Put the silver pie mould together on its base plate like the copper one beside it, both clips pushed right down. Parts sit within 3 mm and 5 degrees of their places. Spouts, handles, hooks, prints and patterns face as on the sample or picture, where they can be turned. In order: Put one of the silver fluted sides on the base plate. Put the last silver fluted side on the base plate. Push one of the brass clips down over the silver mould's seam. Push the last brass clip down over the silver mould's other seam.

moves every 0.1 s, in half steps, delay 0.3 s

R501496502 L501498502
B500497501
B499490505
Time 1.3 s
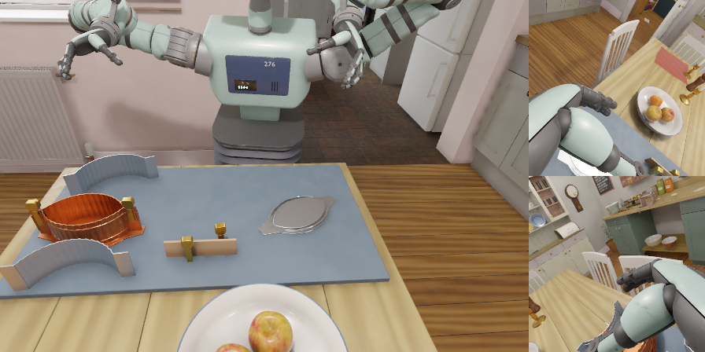C537 R414551419549538422414507449081t513490603i518589604m503590605e367548521 L534547417428543446431459559081t513510603i518411604m503411605e615519486

B498481510
B497472515
B496463519
R493500504 B495455524
B495448527
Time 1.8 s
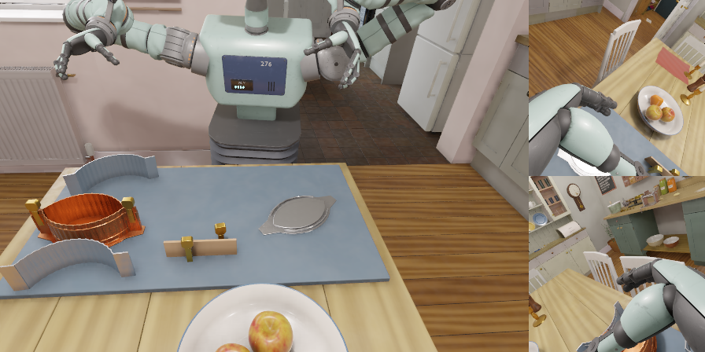C537 R412551418551538423415507448081t513490603i518589604m503590605e362548520 L532547418429542444430458558081t513510603i518411604m503411605e611518489

B495442530
B494438532
B494435534
L497496504 B494433535
B494433535
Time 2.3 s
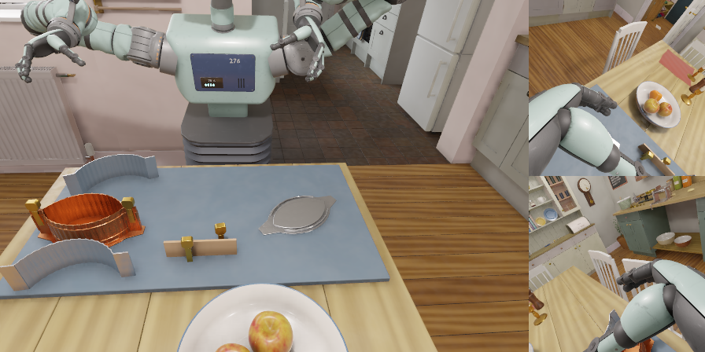C537 R395551414558538428421507439081t513490603i518589604m503590605e338548511 L514547426435542437424458550081t513510603i518411604m503411605e589518503

B494434534
B494436533
B494440531
B495446528
B496452525
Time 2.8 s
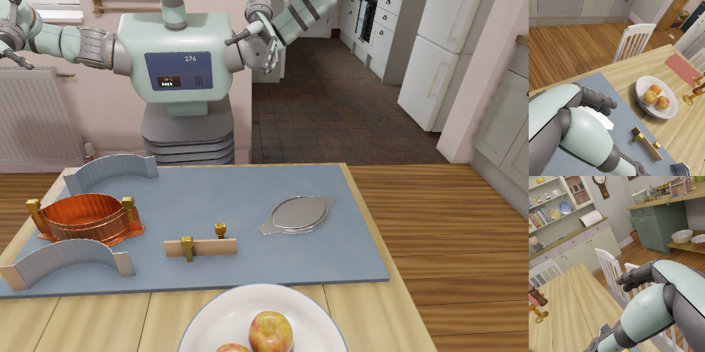C537 R373551406568538437430507429081t513490603i518589604m503590605e305548494 L490547434444543429418459540081t513510603i518411604m503411605e554518520

B496459521
B496467517
B497477512
B499486508
hold
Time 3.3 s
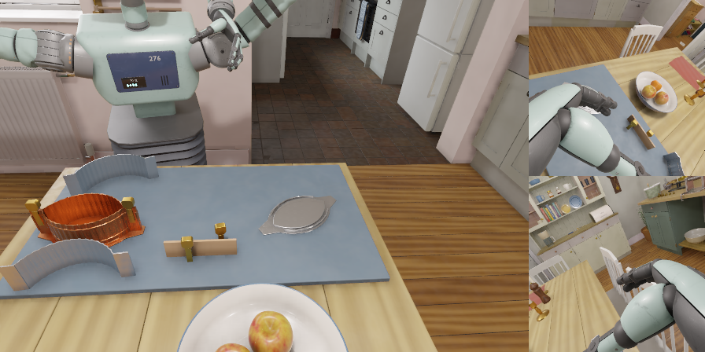C537 R358551398573538444437507423081t513490603i518589604m503590605e281548477 L472547437451543424415459531081t513510603i518411604m503411605e526519530

hold
hold
hold
hold
hold
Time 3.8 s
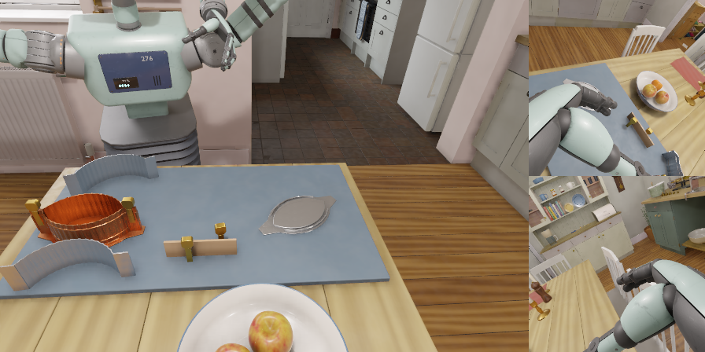C537 R357551396574538445439507421081t513490603i518589604m503590605e275548473 L470547437453543423414458530081t513510603i518411604m503411605e519519532

hold
hold
hold
hold
hold
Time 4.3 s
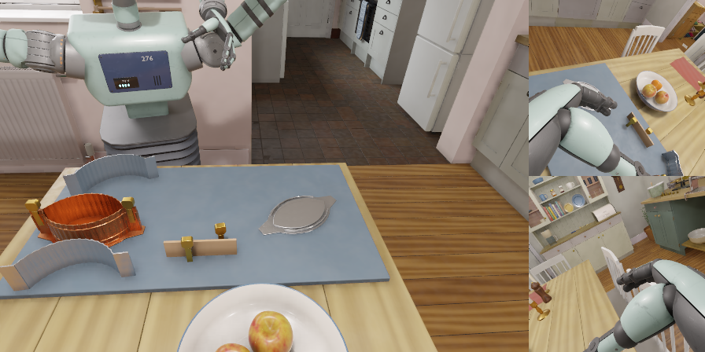C537 R356551396574538445438507421081t513490603i518589604m503590605e275548473 L469547437453543423414459530081t513510603i518411604m503411605e519518532

L499500503503502501500
L496508505505508502500
L492518506509516504500
L487526509513524507500e519522501
L480532513513534511500e522528502
L473532517513542516500e528540501
